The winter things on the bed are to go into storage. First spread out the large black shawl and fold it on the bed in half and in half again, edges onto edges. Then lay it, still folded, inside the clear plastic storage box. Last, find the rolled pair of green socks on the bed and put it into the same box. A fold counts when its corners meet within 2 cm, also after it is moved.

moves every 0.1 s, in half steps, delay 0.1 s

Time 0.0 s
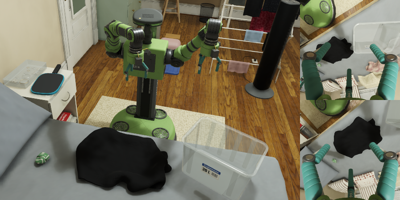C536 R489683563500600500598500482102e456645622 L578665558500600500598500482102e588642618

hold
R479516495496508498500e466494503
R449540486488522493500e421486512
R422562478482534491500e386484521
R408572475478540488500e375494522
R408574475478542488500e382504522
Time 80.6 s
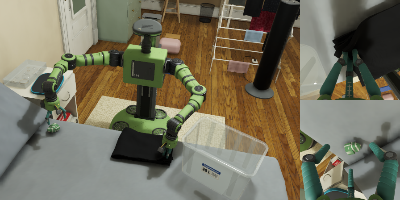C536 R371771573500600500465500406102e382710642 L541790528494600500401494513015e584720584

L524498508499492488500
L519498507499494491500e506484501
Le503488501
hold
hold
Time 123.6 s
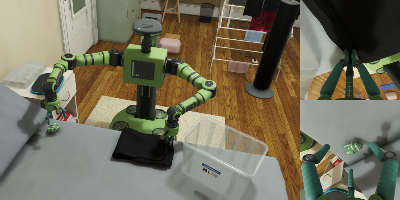C536 R371771573500600500465500406102e382710642 L545788550500600500402500517014e599717593

hold
L506498498497500499518
L509484489492502498500
L516468477483500497510
L513460458474500498500
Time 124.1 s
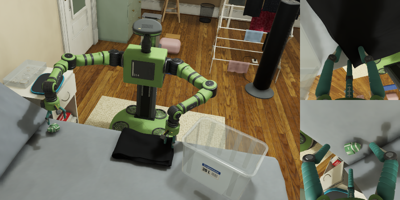C536 R371771573500600500465500406102e382710642 L547786548501600496402501518057e600716594

L504462442471500500511
L494468422469500504500
L487474410470500508511e486492490
L482476406471502510500
L483478410471502510504
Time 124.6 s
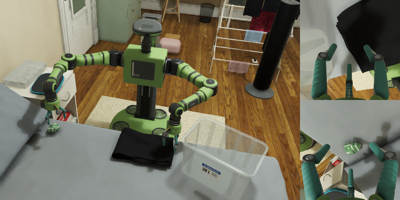C536 R371771573500600500465500406102e382710642 L546779533497597475402502517077e599714593

L485482428476502507500
L490488446482500505500
L494492470
hold
L499498496498500501500
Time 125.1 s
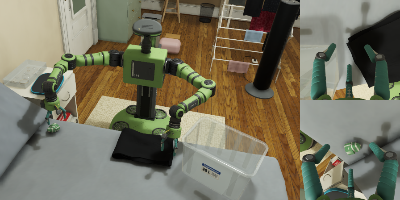C536 R371771573500600500465500406102e382710642 L544776522494593464402500518080e597714591

L500500500
hold
L499502498500500500482
L488512482503500501500
L474522462504500499464
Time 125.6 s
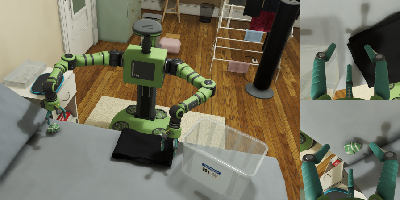C536 R371770573500600500465500406102e382710642 L543777521493593463402500518070e596714591

L463532448507500500500
L459534443508500497479
L459534443508500497500
L460534445506500498482
L465536451506500498500
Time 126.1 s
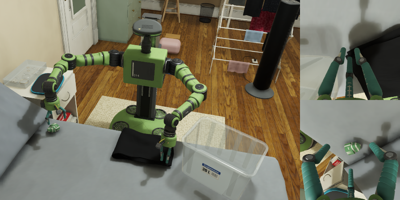C536 R371771573500600500465500406102e382710642 L535784510494595469402500518017e580719583

L472540461504500499500
L483546478
L493552490
L499546498
L501538502
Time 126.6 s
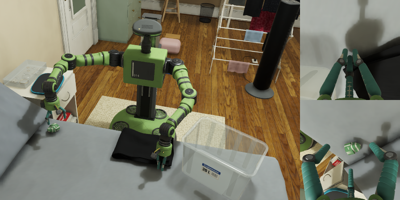C536 R371771573500600500465500406102e382710642 L531793505495596471402500518016e569725581

L506522508e507502500
L512510514
L517502518
L516500520
L517500522
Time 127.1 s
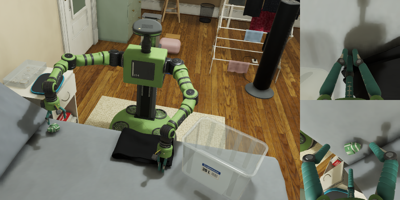C536 R371771573500600500465500406102e382710642 L533796507495595471402500518016e573725581

L515496519
L508478504
L501458490500500500510
L494438484
L497430492500500500531
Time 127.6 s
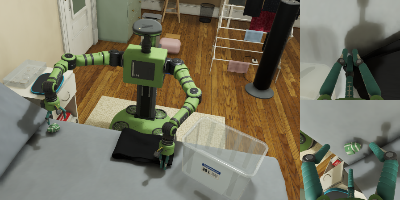C536 R371771573500600500465500406102e382710642 L535791508495595471402500518025e576722582

L509432513498500501500
L523440535494500502536
L536452558491500501500
Re500502500 L541464569489500502523e598472545
L538476564491500501500
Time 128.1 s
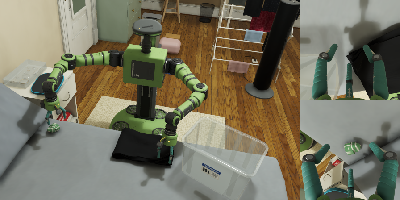C536 R371771573500600500465500406102e382710642 L540778515494594466402500518080e589716587

L529486550494500502500
L517494529
L508498512498500501500
hold
L500500500
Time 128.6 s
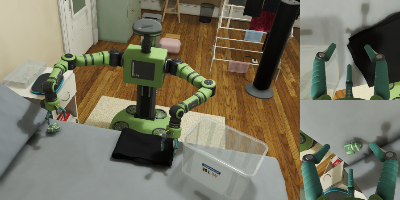C536 R371771573500600500465500406102e382710642 L544776522493593463402500518080e597714592

hold
L500502500504500499491
L497514495515500497500
L493528490530500494484
L488538486540500492500
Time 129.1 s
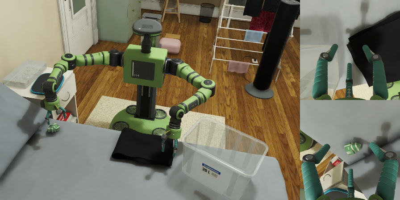C536 R371770573500600500465500406102e382710642 L543778521494595469402500518063e594714589

L487540487545500491491
L488542489540500492500
L492542491533500495500
L498544494522500497500
L502540496513500498500
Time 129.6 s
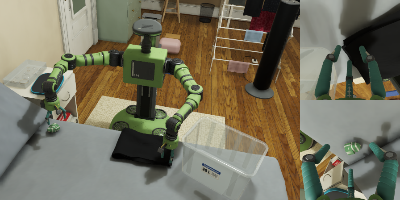C536 R371771573500600500465500406102e382710642 L541787519499600497402500518054e575719581

L503534498
L502524499502500499490
L497514499500500500500
L493504500499500503490
L491502501501500504490
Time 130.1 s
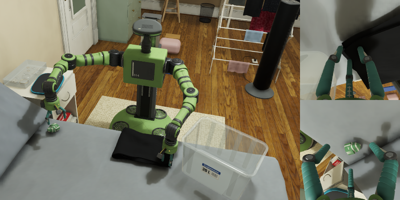C536 R371771573500600500465500406102e382710642 L541792519499600500402499518044e571722581

L489502502500500507490
L489504502502498506490
L487502502501500504490
L487502502501500502490
L487500502500500500500
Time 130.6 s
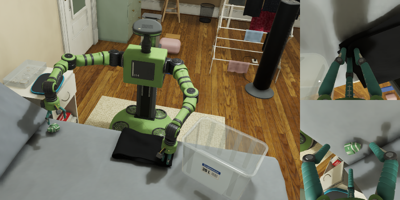C536 R371771573500600500465500406102e382710642 L538792519495600501402495518019e571723581

hold
hold
L497500499
L497500499500500500491
hold
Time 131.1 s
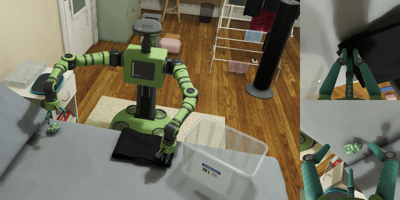C536 R371771573500600500465500406102e382710642 L537792519495600501402495518015e571723581

hold
hold
L500502500500500500492
hold
hold
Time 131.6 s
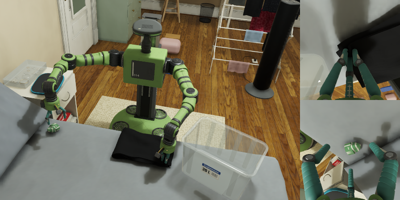C536 R371771573500600500465500406102e382710642 L537792519495600501402495518014e571723581

hold
L506492501499500498500
L511486502498500497500
L518484505497500492500
L521490505496500491500e514480500
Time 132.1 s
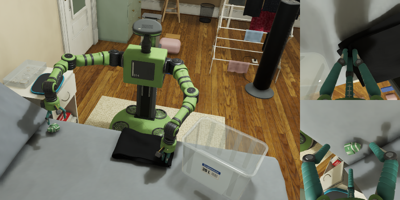C536 R371771573500600500465500406102e382710642 L539790520497600500402497518014e573722581

L517496503496500491500e510484501
L516498502496500491500
hold
hold
hold
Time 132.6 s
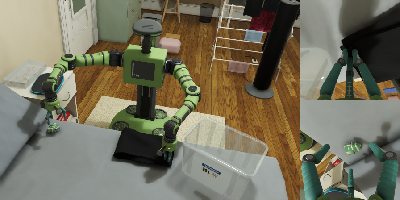C536 R371771573500600500465500406102e382710642 L541789520503600497402503518014e575719581

hold
hold
hold
hold
hold
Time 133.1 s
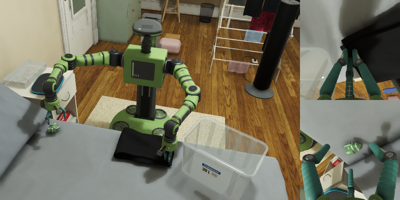C536 R371771573500600500465500406102e382710642 L541789520503600497402503518014e575719581

hold
hold
hold
hold
hold
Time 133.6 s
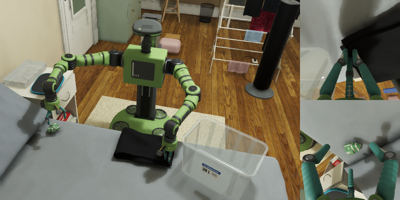C536 R371771573500600500465500406102e382710642 L541789520503600497402503518014e575719581

hold
hold
hold
hold
hold
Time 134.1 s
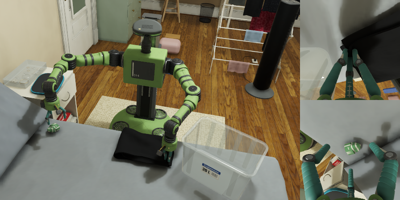C536 R371771573500600500465500406102e382710642 L541789520503600497402503518014e575719581

hold
hold
hold
hold
hold
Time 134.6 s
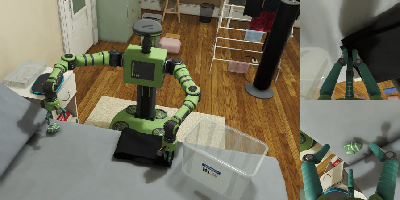C536 R371771573500600500465500406102e382710642 L541789520503600497402503518014e575719581

hold
hold
hold
hold
hold
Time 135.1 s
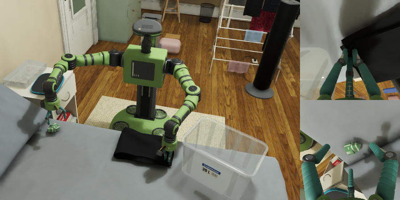C536 R371771573500600500465500406102e382710642 L541789520503600497402503518014e575719581

hold
hold
hold
hold
hold
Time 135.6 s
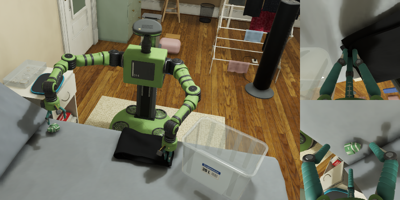C536 R371771573500600500465500406102e382710642 L541789520503600497402503518014e575719581

hold
hold
hold
hold
hold
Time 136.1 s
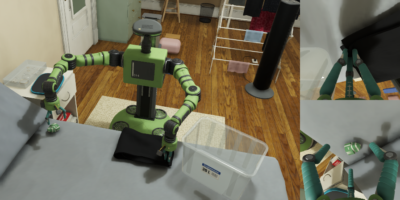C536 R371771573500600500465500406102e382710642 L541789520503600497402503518014e575719581

hold
hold
hold
hold
hold
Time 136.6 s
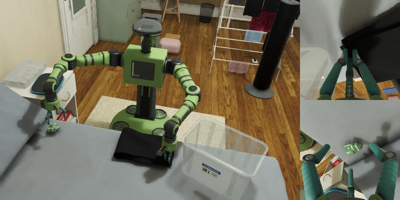C536 R371771573500600500465500406102e382710642 L541789520503600497402503518014e575719581

hold
hold
hold
hold
hold
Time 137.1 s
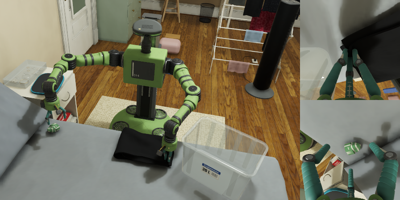C536 R371771573500600500465500406102e382710642 L541789520503600497402503518014e575719581

hold
hold
hold
hold
hold
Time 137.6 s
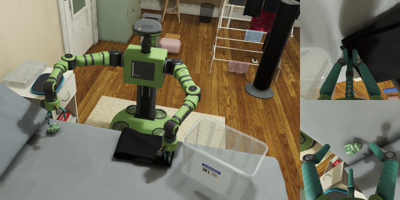C536 R371771573500600500465500406102e382710642 L541789520503600497402503518014e575719581

L497506499
L494510499500500500510
L496510501500500500506
L500504500500500500522
L503498501
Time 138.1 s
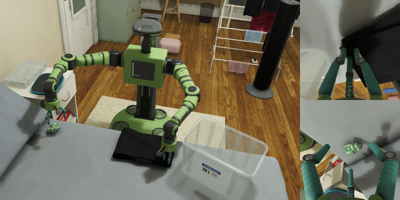C536 R371771573500600500465500406102e382710642 L541791520503600497402503518021e574720581

L506494498499500498524
L508480497493500497500
L513466494488502493503
L513462491482508495500
L508468487481514496500
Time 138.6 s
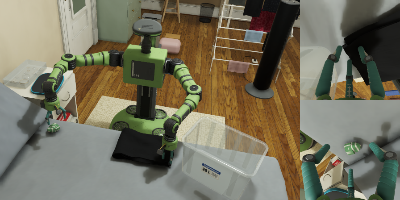C536 R371771573500600500465500406102e382710642 L543786519505600492402507519048e577717582

L499480484477522498500
L491490480477526498500
L487496477477532501500
L486500476477532501500
L486502476476534504500
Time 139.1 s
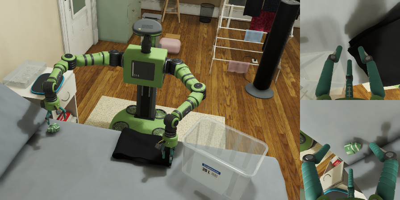C536 R371771573500600500465500406102e382710642 L541783515502597474407511536048e583716584

L486500476476534504500
L484500477478534503500
L485500478479530502500
L489500483481524501500
L492500488487518502500
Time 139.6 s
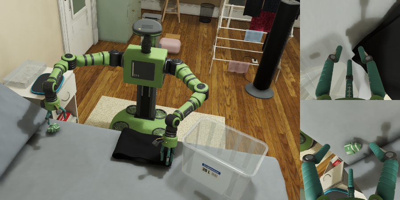C536 R371771573500600500465500406102e382710642 L538784511493591460418517554048e587718586

L497500492
L498500497
hold
hold
hold
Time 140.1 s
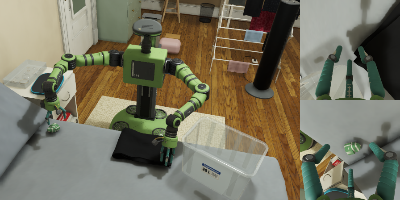C536 R371771573500600500465500406102e382710642 L538784510490590457420518557048e588718586

hold
L499516488498506508500
L499530481497508517500
L501542480496510519500e504518502
L502540489496506515500e498488497
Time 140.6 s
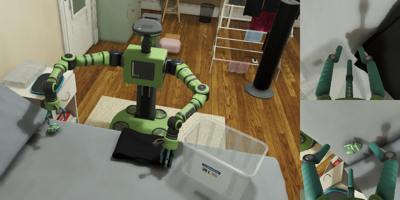C536 R371771573500600500465500406102e382710642 L537788507482589457421513560048e588721587

L503528501497504509503e502476499
Re500500500 L504518509
L504512517
L504508517
L502510513
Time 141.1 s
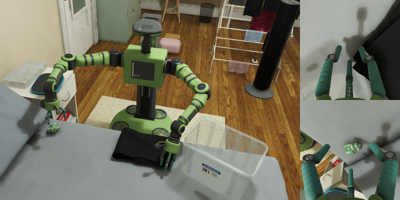C536 R371770573500600500465500406102e382710642 L538792509478587456422511561051e589717587

L502512506502500499490
L499510506501500502500
L494506506501500502483
L491502508
L488500508500500500490
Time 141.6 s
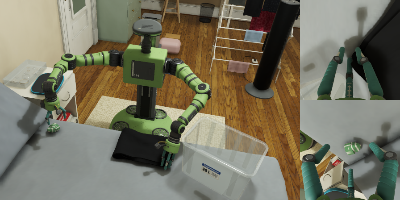C536 R371771573500600500465500406102e382710642 L538793510477587456421510561032e590718587

L488500508
L488500508501500497490
L490502509500500493500
L490502507499500491500
L493500504
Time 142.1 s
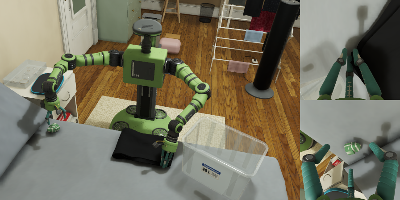C536 R371771573500600500465500406102e382710642 L535794512480588456422512561018e589717587

L497500502498500497495
L498500501
L498500501499500498490
hold
L500500500500500500494
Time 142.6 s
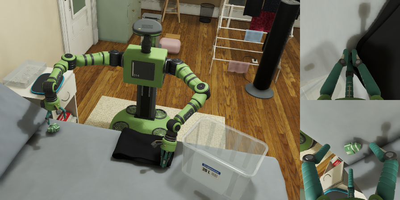C536 R371771573500600500465500406102e382710642 L535793512482588455422515561011e588717586

L500502500500500500494
L500502500501500502495
L500500500500500500495
L500500500500500500495
hold
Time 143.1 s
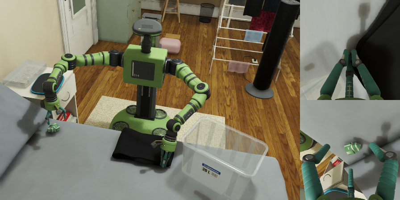C536 R371771573500600500465500406102e382710642 L535794512481588455422514561010e588717586

hold
hold
hold
L504494502
L508488502
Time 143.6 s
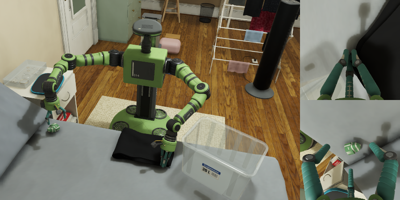C536 R371771573500600500465500406102e382710642 L535794513482588456422515561010e588717586

L514486503
L517492503
L518498505
L517500503502500499516
L514496500499500488500
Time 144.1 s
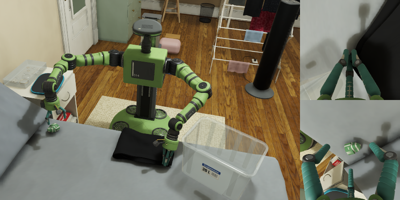C536 R371771573500600500465500406102e382710642 L538792513482588456422514561013e591716588

L514494493497500481531
L514492488497500481500
L516490484497500488510
L513478477497500492500
L509462470497500492506
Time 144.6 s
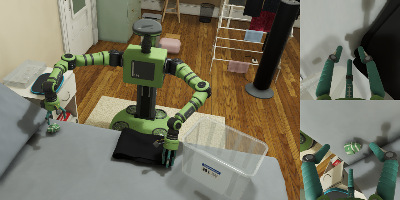C536 R371771573500600500465500406102e382710642 L541790511491588454424524560047e589714587

L501448473499498491500
L500442486500494493507
L501448504502488499500
L503456519504480507506
L504472531509470513500
